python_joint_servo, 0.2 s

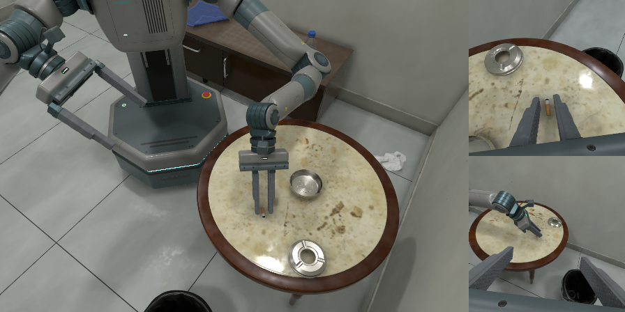R joints 68 34 -41 120 -103 78 13, 610 -38 809, 39 69 -61, 87 -49 1, 128. L joints 51 44 -53 104 40 -74 -138, 735 271 531, 60 -8 -79, -13 -99 0, 26. Torso joints 353. Camera 1151 105 1319, -61 12 -78, 19 98 0
right.servo_j([1.187, 0.601, -0.723, 2.091, -1.804, 1.364, 0.223])
right.gripper.move(0.128)
left.servo_j([0.890, 0.772, -0.933, 1.823, 0.705, -1.293, -2.407])
left.gripper.move(0.026)
torso.move(0.353)

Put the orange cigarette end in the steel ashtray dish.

left.servo_j([0.876, 0.770, -0.938, 1.817, 0.691, -1.276, -2.404])
